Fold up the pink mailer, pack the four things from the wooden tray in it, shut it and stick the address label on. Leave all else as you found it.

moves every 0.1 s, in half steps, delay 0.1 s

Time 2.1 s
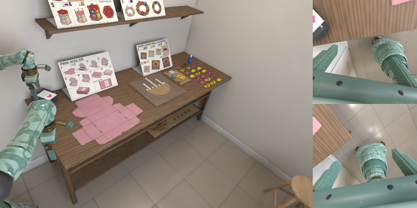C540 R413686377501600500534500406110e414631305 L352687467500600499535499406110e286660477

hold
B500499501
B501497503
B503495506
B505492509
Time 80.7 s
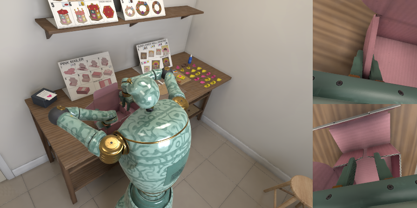C540 R473740514499600501575501434039e538673544 L435752474458583536565500576010e403676417

L499522502
L499524502
L498522503
L498522503
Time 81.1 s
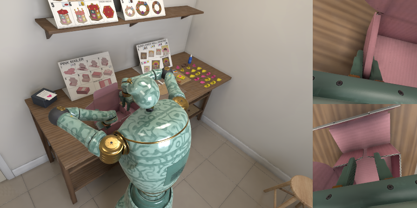C540 R473740514499600501575502434039e538673544 L435753473459584534564500577010e403677417

L496522505
hold
hold
R503506500 L496514505502502504490
R504490501 L496510505
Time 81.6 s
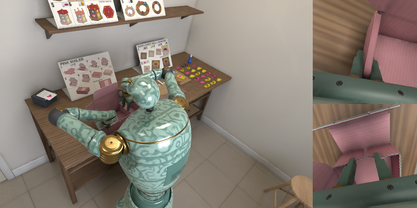C540 R473740514499600501575501434039e538673544 L435754473460585534564500577010e403677416

R508472499 L496508505
R512452497 L496506505503500502500
R520434497502492501500
R528426498503484502500
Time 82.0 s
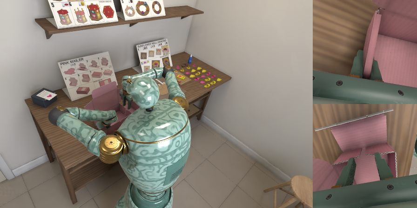C540 R475734514500600500575500434041e540670544 L435754473460585534565500576009e403677417

R522448504505468504500
R513474509506452505505
R507494515509446504500
R505500516510446507505
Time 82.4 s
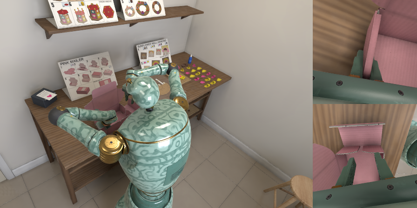C540 R479723515496600503588505453044e547663543 L435754474459585534565500576009e403677417

R504502515510446507500
R504502515510446507504
R504502515510446507500
R504502515510446507504
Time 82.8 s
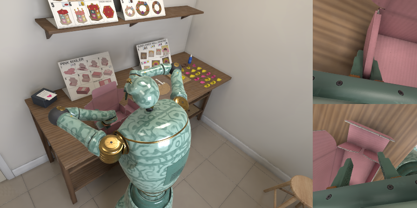C540 R480723518488599508599512494053e552662543 L435754474460585534565500576009e403677417

R504502515510446507500
R504502515510446507504e533504502
R504502515509446509500e534504500
R504502515510446510504e537508500
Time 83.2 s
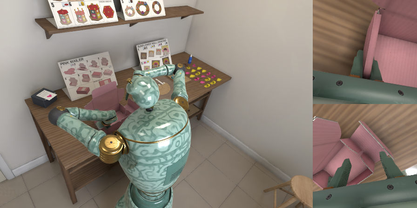C540 R481723521480598508592516535061e559663544 L435754474460585534565500576009e403677417

R507502518509446511500e542516501
R508506523503450512508e553524499
R513524529490464520500e572546496
R515546531477482528511e579560491
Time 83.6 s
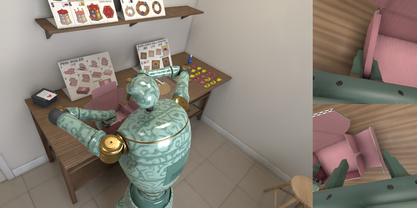C540 R483724525469595503570521569073e569667544 L435754474460585534565500576009e403677417

R504564515478494523500
R492568497484500515500
R491544489 L497506500
R498516493
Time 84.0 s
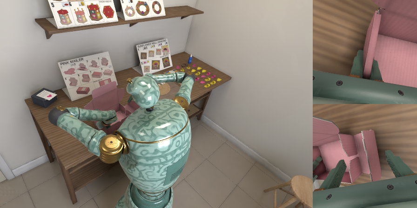C540 R483736528454588487559541570084e580678543 L435754474460585534565500576009e403677416

hold
R500500500
R500502500
R498516496
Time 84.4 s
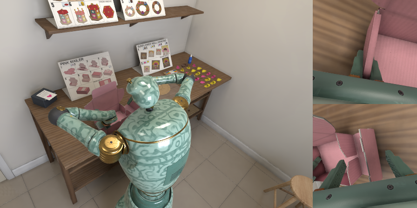C540 R483738528454588486559542569084e580678543 L435754474460585534565500576009e403677417

R498532493498500499496
R498538493
R498538493500500500494
R494534488
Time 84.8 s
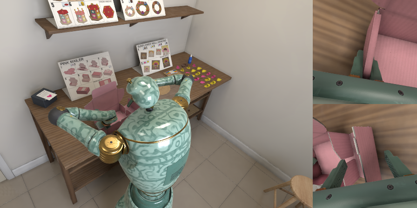C540 R483745527454588486559542569075e578680543 L435754474460585534565500576009e403677417

R490528483500500500495
R487504481
R484482481
R481468481
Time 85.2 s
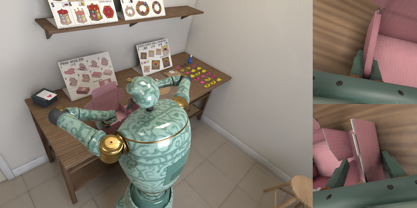C540 R480748523454588486559542569070e575682544 L435754474460585534565500576009e403677417

R483468480
R482470477499500502500
R479474475499500502503
R477476474
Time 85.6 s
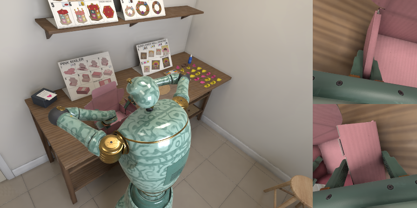C540 R477741519454588486559542569070e571680545 L435754474459585534565500576009e403677417

R476478472499500502506e470484503
R476478472494500508500
R477476471487500515509
R480472473477502525500
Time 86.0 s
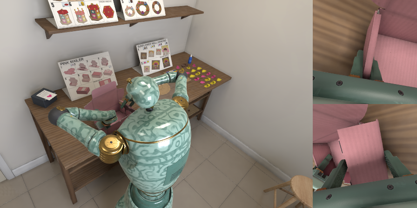C540 R472737513451586484558546568088e566677545 L435754474460585534565500576009e403677417

R483470480471504533507
R490480490477504528500
R497494498488504516491
R500502503496504509500
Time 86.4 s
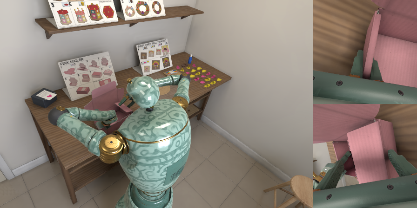C540 R469732510435571473548566557095e573682545 L435754474460585534565500576009e403677416

R505508506501504506484
R507514508505504504500
R506514509510506500485
R502516507523506492500
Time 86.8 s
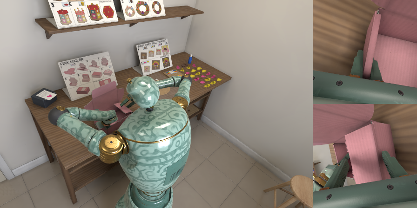C540 R470734511432569476548567557059e576684544 L435754474459585534565500576009e403677416

R497518500536506482497
R496518499544508477500
R494520501549508477500e406464510
R495526504552506476500
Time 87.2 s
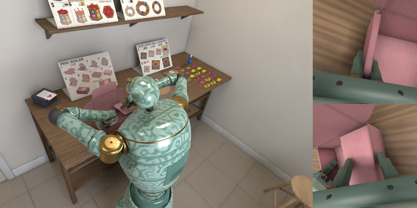C540 R470738512441581500558543569053e567681546 L435754474459585534565500576009e403677417

R496532509551506478491
R499532512541504481500
R502530511528502486491
R505526511517502487500
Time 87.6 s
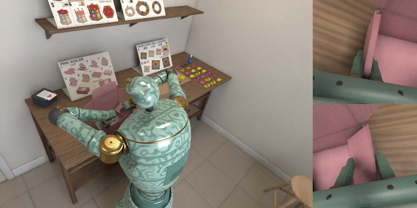C540 R469744514453584529564510576037e546675545 L435754474459585534565500576009e403677417

R505524511511502491491
R506518509506500495500
R509518511504500495491
R507518510
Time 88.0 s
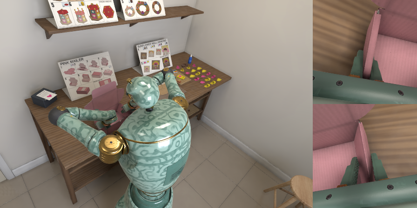C540 R470748515457583535564501577023e540675544 L435754474459585534565500576009e403677417

R506516509500502497490
R505514506501502498490
R504514505501502498493
R502512504500500497494
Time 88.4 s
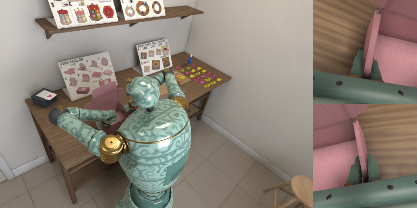C540 R471749516457583536565501576010e540676544 L435754474460585534565500576009e403677417

R502512501500500497495
R502512501500500497495
hold
hold
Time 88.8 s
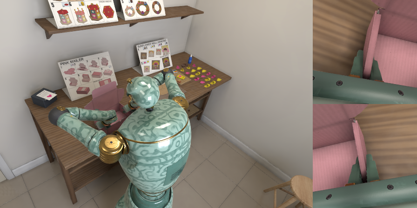C540 R471749516458583536565500576008e540675544 L435754474460585534565500576009e403677417

R502512501498500499507
R502514501
R502520501
R502524501
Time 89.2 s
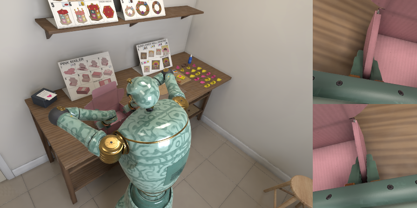C540 R471750516458583536565500576009e540676544 L435754474460585534565500576009e403677417

R502522501497500498500
R502520501
R502520501
R502522501
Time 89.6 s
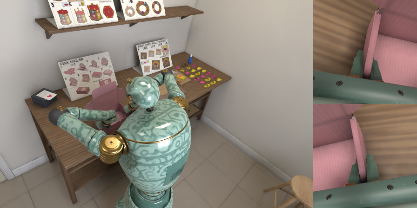C540 R471752516458583536565500576009e540677544 L435754474460585534565500576009e403677417

R502522501
R500524503
R500524503
R500524503
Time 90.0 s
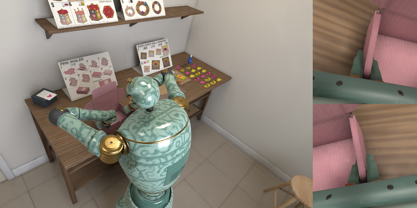C540 R471752516459584536565500576009e539677544 L435754474460585534565500576009e403677417

R500526503
hold
R499522502502500501507
hold
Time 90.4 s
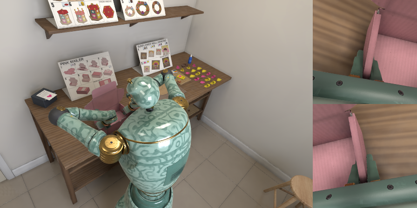C540 R471753516459585535565500576009e540678544 L435754474460585534565500576009e403677417

hold
R498520503502500504500
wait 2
R499500502500500500500
hold
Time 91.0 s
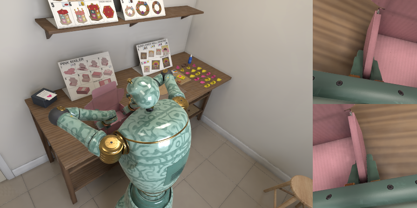C540 R471754516460585534565500576009e539678544 L435754474459585534565500576009e403677417

hold
hold
hold
R500500500500500500500
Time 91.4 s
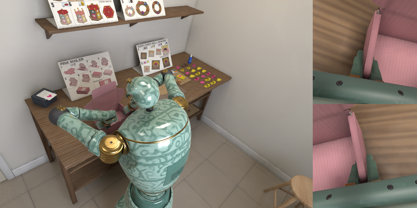C540 R471753516460585534565500576009e540678544 L435754474459585534564500577009e403677417

hold
hold
hold
R499500502500500500526
hold
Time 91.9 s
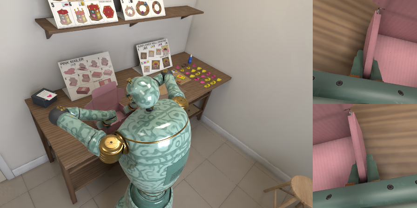C540 R471753516461586534565500576012e540677544 L435754474459585534564500576009e403677417

hold
R500502500
R499494502
R499474504495500494500 L499504502
R499450504486500482500 L499502502
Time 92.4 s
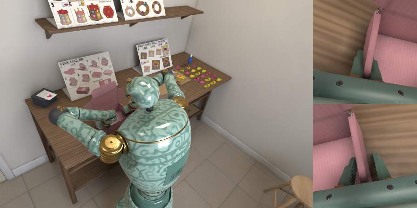C540 R471753516461586533565500576035e540677544 L435754474459585534564500576009e403677417

R500426503479500475500
R504408498477502474500 L499498502
R518404493478508479500 L499492502
R535406489482514484500 L499482502
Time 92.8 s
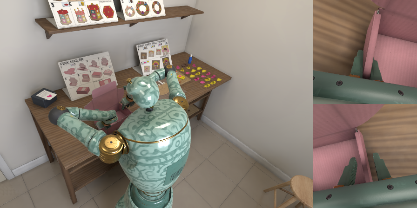C540 R472738517475594522565500576035e543667543 L435754474459584534565500576009e403677417

R552412486487518491500 L501472498
R559418484491522496500 L502464497501502498500
R562420483492524497500 L506452495
R562420483494524495500 L509440491500504500500
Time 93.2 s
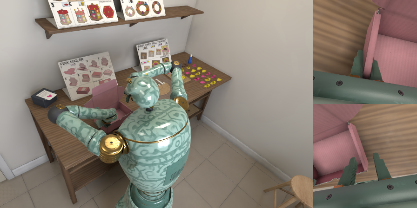C540 R481719514484598514575503567035e552658542 L435748474459584535565500576009e403673416

R563420484494524495500 L510428490500504500500
R561422485492524497500 L513424489500504500500
R558426485492522497500 L511428491500504500500
R548440488494518495500 L509442491500504500500
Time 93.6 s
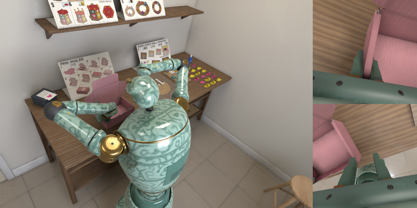C540 R494702511487599512585505552035e564652539 L437734472460584537567500574009e404663412

R528466493 L504468495
R510490497500504497500 L501490498
hold
hold
